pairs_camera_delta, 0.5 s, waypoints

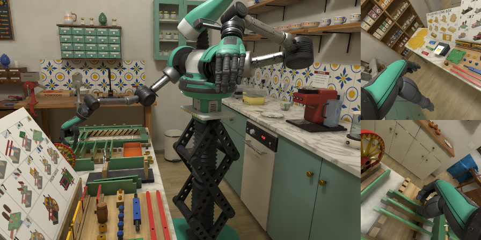R -515 112 1211, -2 97 24, -98 3 -19, 13, tips 15 33 125, 24 61 126, 7 60 125, -10 40 66, -21 39 60. L 115 -95 709, -3 97 25, 21 -24 95, 96, tips 15 12 123, 21 -106 124, 4 -106 125, -13 -107 122, -28 -104 102. Base. Camera 1366, 2 -97 -25

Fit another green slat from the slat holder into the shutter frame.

R: position x=+0 y=+18 z=+5 rotation rx=-0.1 ry=+0.0 rz=+0.1 grip=-9 thumb thumb_x=+0 thumb_y=+6 thumb_z=+0 index index_x=+0 index_y=-6 index_z=+0 middle middle_x=-1 middle_y=-4 middle_z=+1 ring ring_x=+0 ring_y=+0 ring_z=-1 little little_x=+0 little_y=+0 little_z=+0 | L: position x=+0 y=+0 z=+0 | base forward=+0 left=+0 turn_left=+0.0
